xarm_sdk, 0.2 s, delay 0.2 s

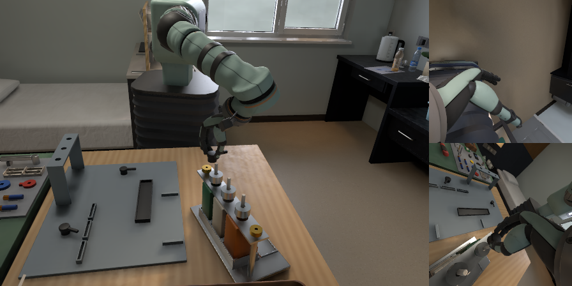R 195 -682 1106, 0 0 -100, -74 67 0, 17, tips 13 26 104, 20 55 105, 6 56 105. L 146 240 812, 82 -57 -10, -7 -27 96, 81, tips 13 10 103, 18 -89 104, 3 -90 105. Base. Camera 246 -1308 1469, -7 88 -47, 99 10 4
right.set_servo_cartesian([194.8, -681.5, 1105.6, 179.9, -0.3, -132.0])
right.set_gripper_position(184)
right.move_thumb(13.4, 25.5, 103.6)
right.move_index(20.4, 55.3, 104.9)
right.move_middle(5.5, 55.7, 104.9)
left.set_servo_cartesian([145.7, 239.8, 811.5, 95.8, -14.9, 53.8])
left.set_gripper_position(850)
left.move_thumb(12.7, 10.3, 103.3)
left.move_index(17.8, -89.0, 104.3)
left.move_middle(3.5, -89.5, 105.2)
base.move(0.0, 0.0, 0.0)

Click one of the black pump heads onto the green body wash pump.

right.set_servo_cartesian([205.8, -676.5, 1102.5, 179.9, -0.4, -133.4])
right.set_gripper_position(29)
right.move_thumb(14.9, 40.8, 98.3)
right.move_index(18.8, 46.9, 102.0)
right.move_middle(5.1, 47.2, 101.4)
left.set_servo_cartesian([145.5, 239.7, 811.6, 95.8, -14.9, 53.8])
base.move(0.1, 0.2, 0.0)
